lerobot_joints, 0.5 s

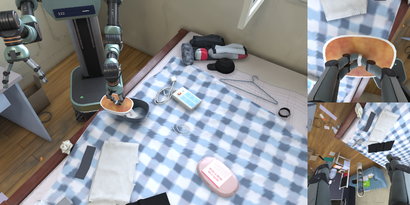R joints 78 -8 61 -6 -109 -86, 737 -169 551, 50 0 -87, 0 100 0, 126, tips 0 -75 146, 12 74 147, -12 74 147. L joints 39 -9 70 -7 -109 65, 604 164 191, 0 -1 -100, -48 -88 0, 6, tips 0 14 145, 12 -9 146, -12 -9 146. Torso joints 526. Camera 1536 213 1309, -62 10 -78, 18 98 -1
{"right_j1.pos": 78.1, "right_j2.pos": -7.9, "right_j3.pos": 60.5, "right_j4.pos": -5.5, "right_j5.pos": -108.8, "right_j6.pos": -85.8, "right_grip.pos": 100, "right_thumb_x.pos": 0.0, "right_thumb_y.pos": -74.9, "right_thumb_z.pos": 145.6, "right_index_x.pos": 11.5, "right_index_y.pos": 73.6, "right_index_z.pos": 146.7, "right_middle_x.pos": -11.5, "right_middle_y.pos": 73.6, "right_middle_z.pos": 146.7, "left_j1.pos": 39.2, "left_j2.pos": -9.1, "left_j3.pos": 70.2, "left_j4.pos": -7.1, "left_j5.pos": -109.3, "left_j6.pos": 64.6, "left_grip.pos": 5, "left_thumb_x.pos": 0.0, "left_thumb_y.pos": 13.8, "left_thumb_z.pos": 144.8, "left_index_x.pos": 11.5, "left_index_y.pos": -9.1, "left_index_z.pos": 146.2, "left_middle_x.pos": -11.5, "left_middle_y.pos": -9.2, "left_middle_z.pos": 145.9, "t1.pos": 526.5}

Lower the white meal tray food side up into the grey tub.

{"right_j1.pos": 78.1, "right_j2.pos": -7.9, "right_j3.pos": 60.5, "right_j4.pos": -5.5, "right_j5.pos": -108.8, "right_j6.pos": -85.8, "right_grip.pos": 100, "right_thumb_x.pos": 0.0, "right_thumb_y.pos": -74.9, "right_thumb_z.pos": 145.6, "right_index_x.pos": 11.5, "right_index_y.pos": 73.6, "right_index_z.pos": 146.8, "right_middle_x.pos": -11.5, "right_middle_y.pos": 73.6, "right_middle_z.pos": 146.8, "left_j1.pos": 30.1, "left_j2.pos": -1.1, "left_j3.pos": 79.3, "left_j4.pos": -1.1, "left_j5.pos": -109.4, "left_j6.pos": 67.9, "left_grip.pos": 0, "left_thumb_x.pos": 0.0, "left_thumb_y.pos": -10.2, "left_thumb_z.pos": 132.2, "left_index_x.pos": 11.5, "left_index_y.pos": 8.3, "left_index_z.pos": 137.9, "left_middle_x.pos": -11.5, "left_middle_y.pos": 8.3, "left_middle_z.pos": 137.7, "t1.pos": 526.6}
